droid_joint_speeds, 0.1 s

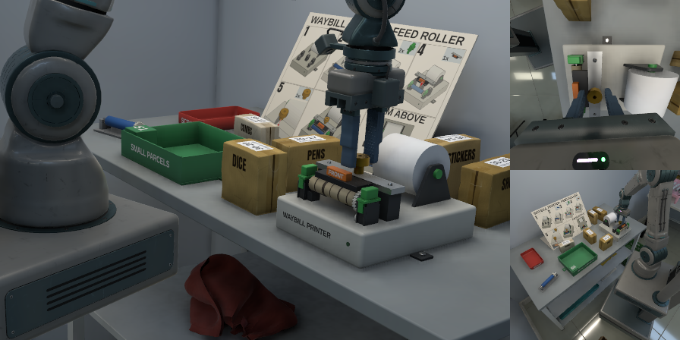R joints 32 16 -13 118 5 46 54, 362 -287 122, 0 0 -100, 98 -21 0, 36. Torso joints 478. Base. Camera -580 -784 399, 78 56 -28, 59 -80 5

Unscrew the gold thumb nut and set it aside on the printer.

[-0.41, 0.01, -0.45, 0.04, 0.15, -0.04, 2.12, 0.67, 0.000, 0.000, 0.000, 0.00]
